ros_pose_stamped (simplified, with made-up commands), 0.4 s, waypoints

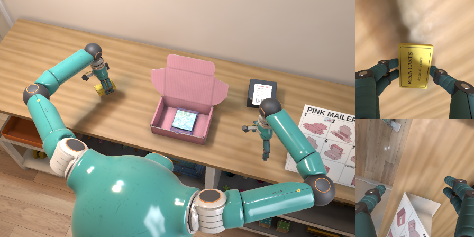R 431 -308 166, 0 -1 -100, 87 49 0, 108, tips 0 -64 145, 12 62 147, -12 62 147. L 516 435 72, 2 -1 -100, 59 81 1, 49, tips 0 33 145, 12 -34 146, -12 -34 147. Base. Camera -322 -329 1459, 48 23 -84, 38 -92 -4
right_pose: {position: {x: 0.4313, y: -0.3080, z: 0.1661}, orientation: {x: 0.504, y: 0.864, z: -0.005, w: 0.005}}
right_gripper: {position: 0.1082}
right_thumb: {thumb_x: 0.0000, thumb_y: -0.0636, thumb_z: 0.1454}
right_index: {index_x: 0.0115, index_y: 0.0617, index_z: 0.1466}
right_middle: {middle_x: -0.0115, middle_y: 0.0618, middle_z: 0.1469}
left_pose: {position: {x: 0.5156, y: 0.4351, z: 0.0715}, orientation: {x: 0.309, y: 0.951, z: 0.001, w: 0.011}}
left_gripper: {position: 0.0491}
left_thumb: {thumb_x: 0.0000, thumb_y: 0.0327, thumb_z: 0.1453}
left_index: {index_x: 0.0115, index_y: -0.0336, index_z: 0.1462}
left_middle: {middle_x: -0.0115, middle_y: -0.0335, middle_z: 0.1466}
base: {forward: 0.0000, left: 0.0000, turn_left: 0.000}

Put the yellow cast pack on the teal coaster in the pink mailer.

right_pose: {position: {x: 0.4310, y: -0.3083, z: 0.1662}, orientation: {x: 0.504, y: 0.864, z: -0.005, w: 0.005}}
right_gripper: {position: 0.1086}
right_index: {index_x: 0.0115, index_y: 0.0620, index_z: 0.1466}
right_middle: {middle_x: -0.0115, middle_y: 0.0624, middle_z: 0.1467}
left_pose: {position: {x: 0.4812, y: 0.4029, z: 0.1260}, orientation: {x: 0.140, y: 0.990, z: -0.002, w: 0.011}}
left_gripper: {position: 0.0343}
left_thumb: {thumb_x: 0.0000, thumb_y: 0.0166, thumb_z: 0.1412}
left_index: {index_x: 0.0115, index_y: -0.0222, index_z: 0.1445}
left_middle: {middle_x: -0.0115, middle_y: -0.0186, middle_z: 0.1436}
base: {forward: 0.0000, left: -0.0001, turn_left: 0.000}
